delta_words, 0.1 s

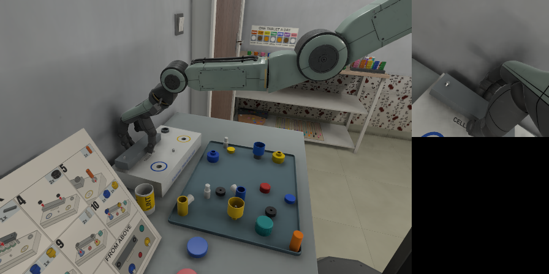R -192 407 660, 0 100 0, -94 0 34, 53, tips 19 20 149, 31 92 150, 8 92 150, -14 49 73. Base. Camera 1291, 2 49 87, 100 -4 0

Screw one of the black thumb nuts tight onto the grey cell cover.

R up 8 open 1t500500500i500500500m500500500r500500506 B500500500
